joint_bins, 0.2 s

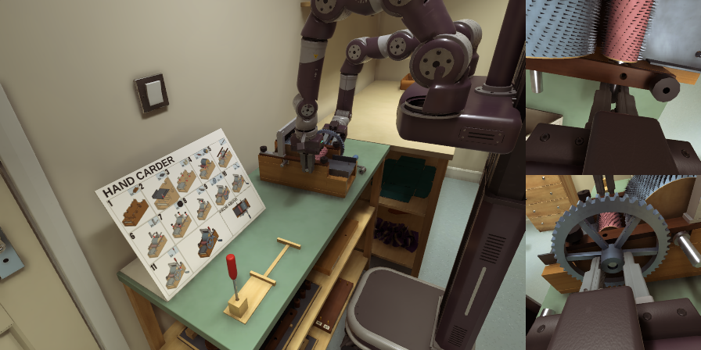R joints 12 96 -10 89 -109 -77 5, 411 -54 98, -9 96 -26, 100 10 0, 28. L joints -1 33 47 91 42 11 -124, 391 152 107, 1 -13 -99, -100 -10 0, 11. Torso joints 820. Base. Camera -5 954 581, 52 -71 -48, -83 -56 -7

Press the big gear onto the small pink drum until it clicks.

128 128 128 128 128 128 128 110 128 128 128 128 128 128 128 72 128 128 128 128
